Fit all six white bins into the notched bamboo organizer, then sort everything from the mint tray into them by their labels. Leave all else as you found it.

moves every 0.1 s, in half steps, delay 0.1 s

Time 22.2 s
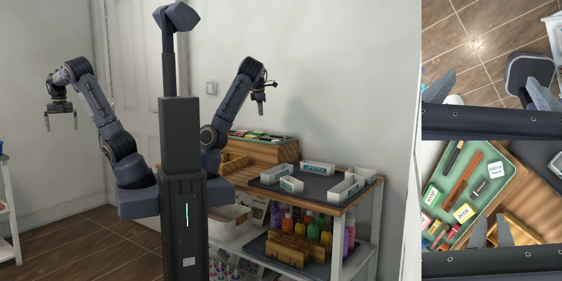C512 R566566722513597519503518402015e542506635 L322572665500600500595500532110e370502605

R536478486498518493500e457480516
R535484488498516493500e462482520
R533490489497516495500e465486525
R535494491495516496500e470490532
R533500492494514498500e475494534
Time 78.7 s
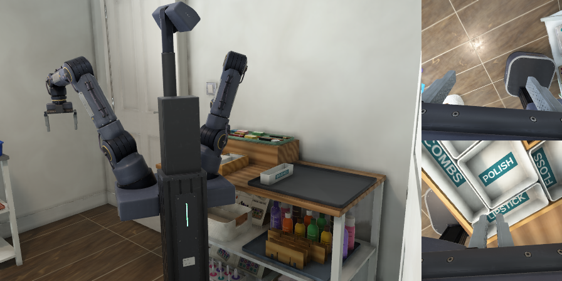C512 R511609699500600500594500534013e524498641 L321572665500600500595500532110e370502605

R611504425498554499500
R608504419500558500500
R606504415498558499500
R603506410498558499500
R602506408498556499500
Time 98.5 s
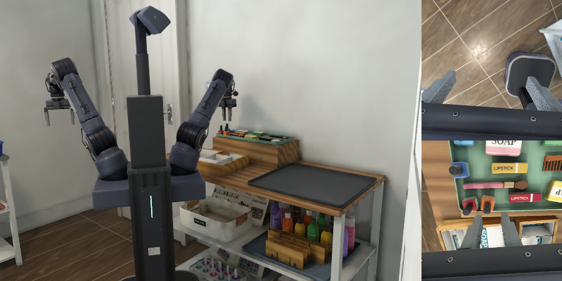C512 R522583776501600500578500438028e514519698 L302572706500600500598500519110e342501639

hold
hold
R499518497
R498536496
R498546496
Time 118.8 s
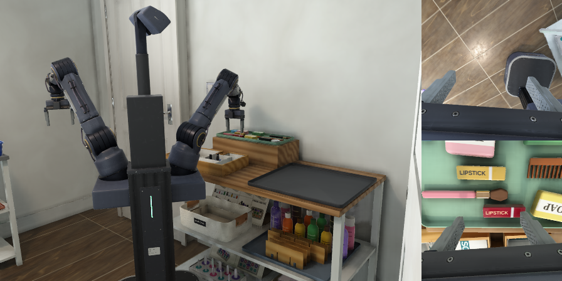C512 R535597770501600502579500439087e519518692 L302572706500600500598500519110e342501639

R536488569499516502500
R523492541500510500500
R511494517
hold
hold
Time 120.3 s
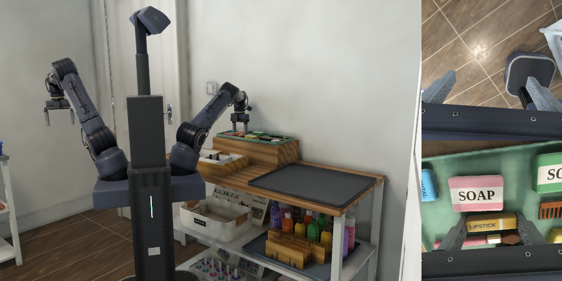C512 R542606783500600500573500432072e522535708 L303572706500600500598500519110e342502639

R498496499
R499484497
R499472497500500500492
R499464497
R499468497
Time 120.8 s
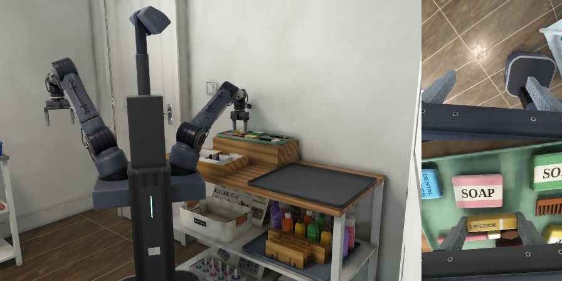C512 R541602783500600500573500431071e521534707 L302572706500600500598500519110e342502639

R501480498
hold
R499498497
hold
R499498494500502500490
R491496473500512500500
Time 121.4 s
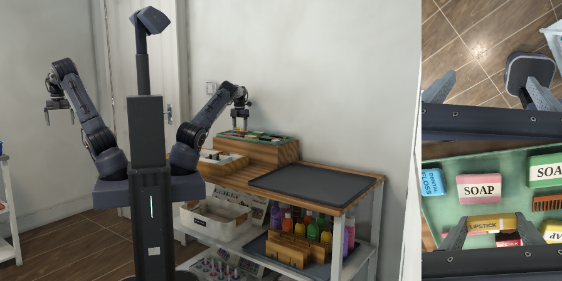C512 R542599783500600500573500431071e520533707 L302572706500600500598500519110e342502639

R486494445500524500500
R475492410500542500500
R466496384502558501500
R462504368500564500500
R462512365499562502500
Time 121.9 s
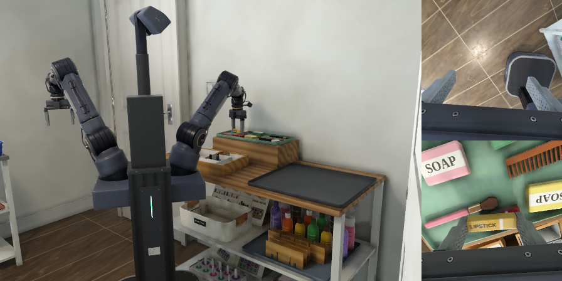C512 R537598765501600501549500413071e519518691 L303572706500600500598500519110e342502639

R462520368499560502500
R463524370499558502500
R463526370499556502500
R463526370499556502500
R462524368497562501500
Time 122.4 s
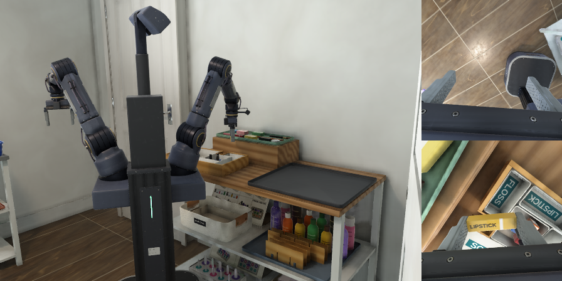C512 R526604731500600501496501400071e509502667 L302572706500600500598500519110e342502639

R465522372497564501500
R466528377500564500500
R469538394500556500500
R481560427499534502500
R493576464
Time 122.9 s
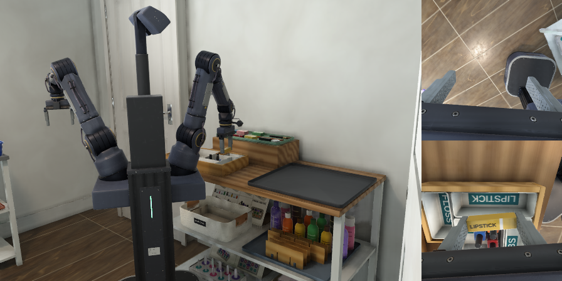C512 R517612698501600500442501419071e496497647 L302572706500600500598500519110e342502639

R504574486
R508564491
R506550494
R502540497501500498510
R501524498501500498508
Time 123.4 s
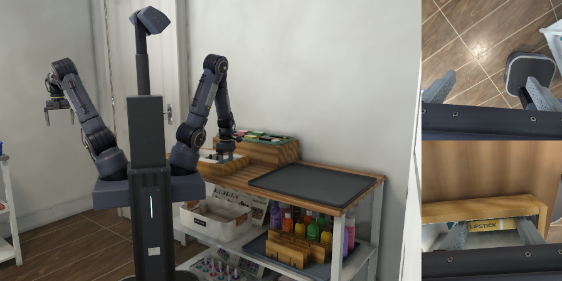C512 R516630693500600500438500421071e506501661 L302572706500600500598500519110e342502639

hold
R501500498
hold
hold
hold
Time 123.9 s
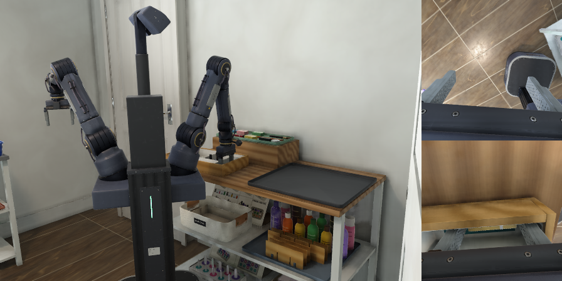C512 R517633693500600500438500421079e509502664 L302572706500600500598500519110e342502639

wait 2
R501474498
R501444498
R502412501
R508388510500498500496e423474413
R523388534500480500500e449488443
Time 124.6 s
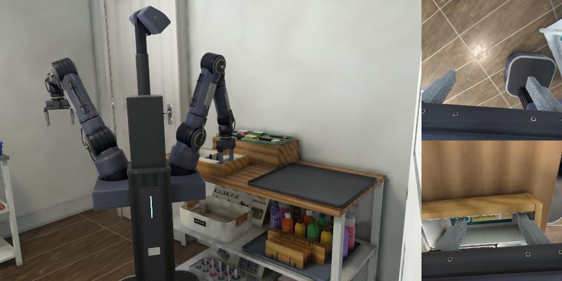C512 R517622693501600500438500421079e500498653 L302572706500600500598500519110e342502639

R539408561499460502500
R556436589499444502500
R568462604500434500500
R572480609500432500500
R570484608500434500500
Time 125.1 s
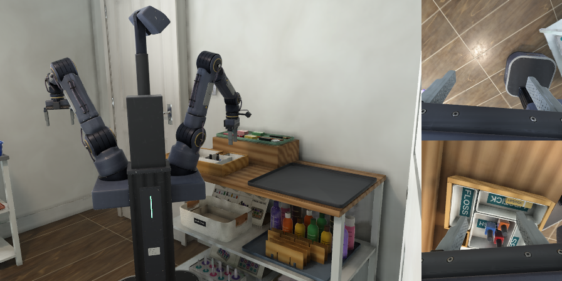C512 R528601711500600500473500404075e500498653 L302572706500600500598500519110e342501639

R572482609500432500500
R572482609501432498500
R570484608501434498500
R566484600501438498500
R553486580503448499500
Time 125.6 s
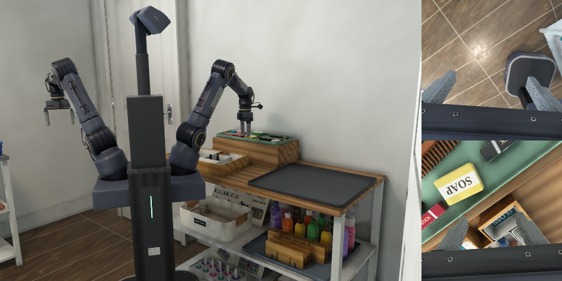C512 R548596741500600499534500406075e515508676 L302572706500600500598500519110e342501639

R536490555503464499500
R518494526501482498500
hold
hold
hold
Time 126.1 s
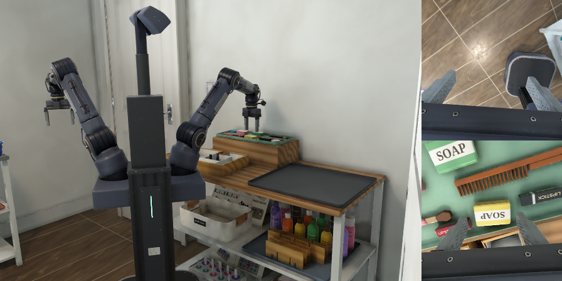C512 R556594754500600500560500420075e521516686 L303572706500600500598500519110e342501639

R501522498500500500500e512508500
R502546497
R502552497
R499542497500500500482
R499524497
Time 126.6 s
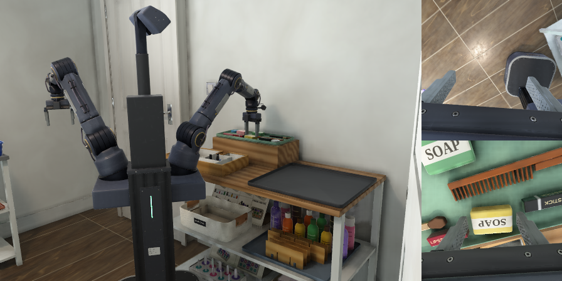C512 R557602754500600500560500420075e523518687 L303572706500600500598500519110e342501639

R499510497
hold
hold
hold
R498496499
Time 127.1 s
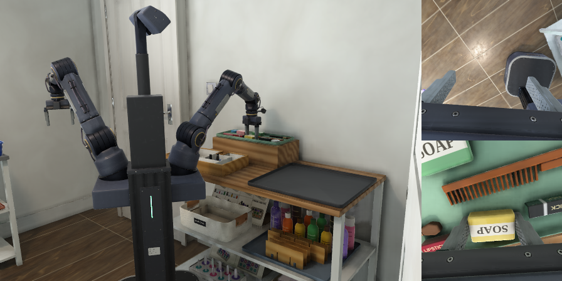C512 R557606753500600500560500420066e524519688 L302572706500600500598500519110e342501639

R498484499
R501472498
R499466497
R499468497
R499478497
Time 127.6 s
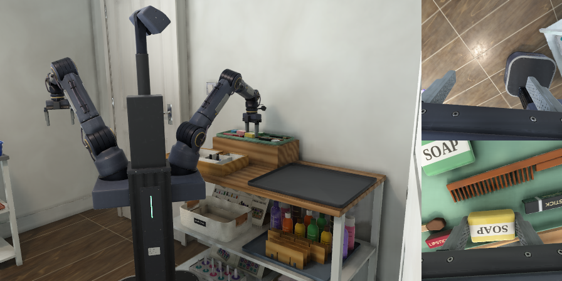C512 R557601753500600500560500420065e523518687 L303572706500600500598500519110e342501639

hold
hold
hold
R478496493500498500500
R454494486500496500500
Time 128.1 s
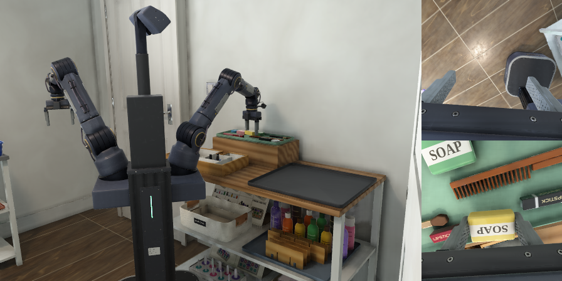C512 R556599753500600500560500420065e522517687 L303572706500600500598500519110e342501639

R422496477500492500500
R395502470500490500500
R382508465500488500500
R384514465500488500500
R383522464502488501500
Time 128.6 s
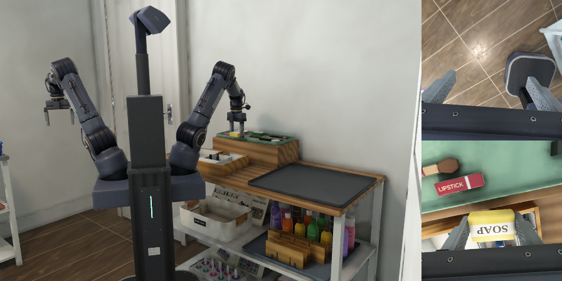C512 R531600747501600500567500425065e515509679 L302572706500600500598500519110e342501639

R384524465501490503500
R383524466499490502500
R382524465500488500500
R384522465500488500500
R386526466499488502500e495502511
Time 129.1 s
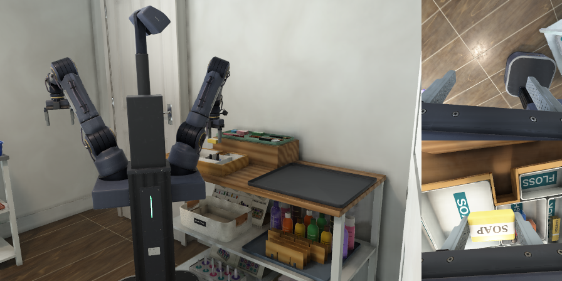C512 R499607738501600501574500433065e509504674 L302572706500600500598500519110e342501639

R406550472499490502500
R432578479499494502500
R462592489
R489588495502498501500
R501566496
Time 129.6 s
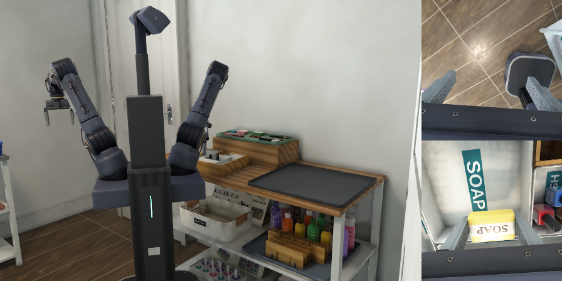C512 R480625733500600499578499438065e508508686 L302572706500600500598500519110e342502639

R501542498502500501511
R501520498
R501506498
hold
hold
